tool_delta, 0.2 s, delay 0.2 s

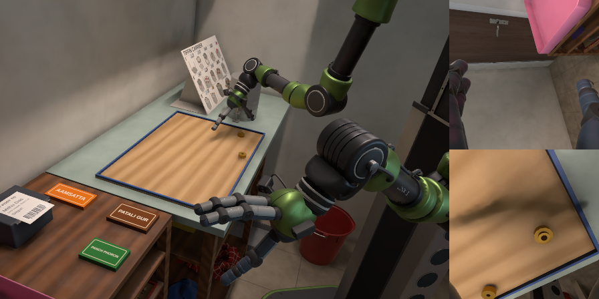R 107 613 1290, -2 100 5, 75 -2 66, 126, tips 0 -101 128, 12 101 130, -12 100 130. L 37 370 368, -87 34 -36, 31 94 13, 126, tips 0 75 145, 12 -74 147, -12 -74 147. Base. Camera 663, 6 49 87, 99 -12 0

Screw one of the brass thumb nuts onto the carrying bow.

R496505500501499499500t500517512i500483511m500483510 L500500500 B500500500
